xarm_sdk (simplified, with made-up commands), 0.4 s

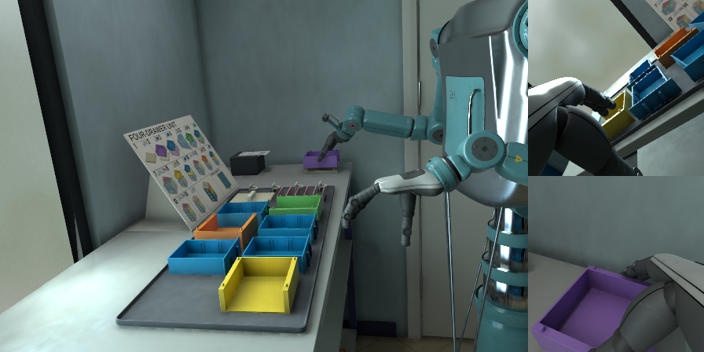R 398 -607 854, 59 -12 -80, -21 -98 -1, 96, tips 19 -12 122, 22 114 119, 4 113 122. L 388 243 883, 42 0 -91, -91 0 -42, 96, tips 15 12 123, 21 -106 124, 4 -106 125. Base. Camera 550 993 1184, 5 -97 -23, -100 -2 -9
right.set_servo_cartesian([398.2, -606.6, 854.4, -179.6, -36.8, -12.4])
right.set_gripper_position(850)
right.move_thumb(19.1, -12.2, 122.1)
right.move_index(21.9, 114.4, 119.4)
right.move_middle(3.6, 113.1, 122.0)
left.set_servo_cartesian([387.9, 243.0, 882.8, -155.1, 0.2, -89.9])
left.set_gripper_position(850)
left.move_thumb(15.2, 12.0, 123.1)
left.move_index(21.2, -105.7, 124.2)
left.move_middle(4.1, -106.2, 125.3)
base.move(0.0, 0.0, 0.0)

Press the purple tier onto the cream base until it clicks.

right.set_servo_cartesian([397.0, -604.0, 848.9, -179.6, -36.8, -12.3])
right.move_thumb(20.2, 30.8, 124.1)
right.move_index(21.0, 82.1, 126.6)
right.move_middle(4.0, 94.9, 124.0)
left.set_servo_cartesian([387.9, 243.1, 882.7, -155.1, 0.2, -89.9])
